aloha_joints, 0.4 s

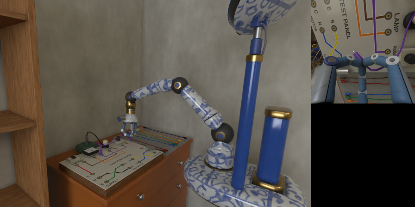R joints -4 41 8 72 5 72 46, 582 125 1020, -12 15 -98, 79 -59 -19, 3, tips 0 -10 129, 9 3 131, -9 3 131. Torso joints 573. Base. Camera -158 940 1439, 55 -81 -18, -82 -57 4
[-0.077, 0.724, 0.135, 1.262, 0.083, 1.258, 0.802, 0.02, 0.000, -0.010, 0.129, 0.009, 0.003, 0.131, -0.009, 0.003, 0.131, 0.573, 0.000, 0.000, 0.000]

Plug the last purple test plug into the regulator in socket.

[-0.175, 0.753, 0.048, 1.141, -0.099, 1.148, 0.814, 0.00, 0.000, -0.008, 0.129, 0.001, 0.001, 0.127, -0.001, 0.001, 0.127, 0.573, 0.000, 0.000, 0.000]
